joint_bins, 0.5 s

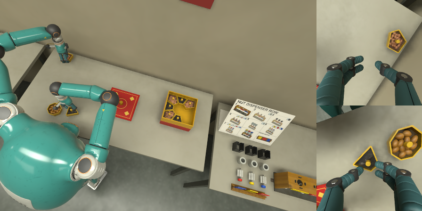R joints 120 11 -83 97 97 -79 18, 290 158 67, 0 -1 -100, -4 100 -1, 26, tips 0 -22 146, 12 21 147, -12 21 146. L joints 118 80 -101 84 -70 82 62, 541 372 146, 0 0 -100, 80 60 0, 26, tips 0 22 146, 12 -21 146, -12 -21 147. Torso joints 440. Base. Camera 56 -440 1208, 44 10 -89, 48 -87 14

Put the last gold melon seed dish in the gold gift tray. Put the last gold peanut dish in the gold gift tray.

128 128 128 128 128 128 128 52 128 128 128 128 128 128 128 128 128 90 98 130 36 136 116 77 52 128 128 128 128 128 128 128 128 128 128 128 128 128
